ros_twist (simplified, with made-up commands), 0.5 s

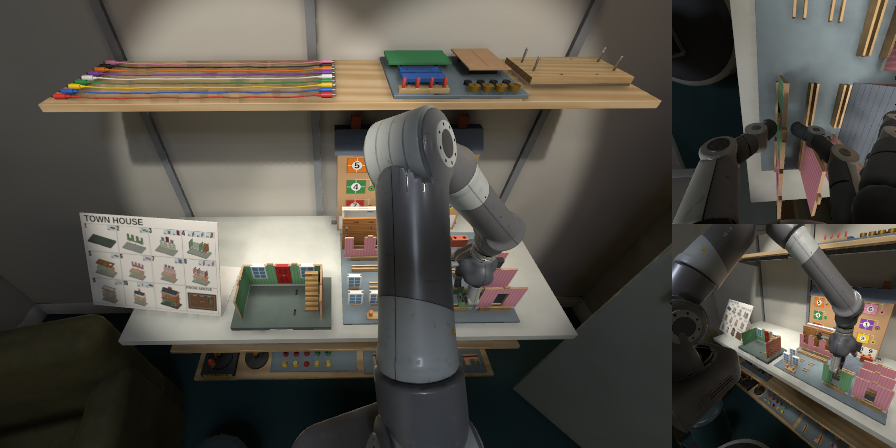R 408 -365 120, 9 -3 -100, 95 -28 9, 17, tips 0 -21 176, 30 125 157, 0 19 178, -30 125 157. Base. Camera 18 132 890, 68 -21 -70, -30 -96 0

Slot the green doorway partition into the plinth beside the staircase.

twist: {linear: {x: 0.000, y: 0.000, z: 0.000}, angular: {x: 0.00, y: 0.00, z: 0.00}}
gripper: {position: 0.005}
thumb: {thumb_x: 0.000, thumb_y: 0.015, thumb_z: 0.000}
index: {index_x: 0.000, index_y: 0.000, index_z: 0.000}
middle: {middle_x: 0.000, middle_y: -0.014, middle_z: 0.000}
ring: {ring_x: 0.000, ring_y: 0.000, ring_z: 0.000}
cmd_vel: {linear: {x: 0.000, y: 0.000}, angular: {z: 0.000}}
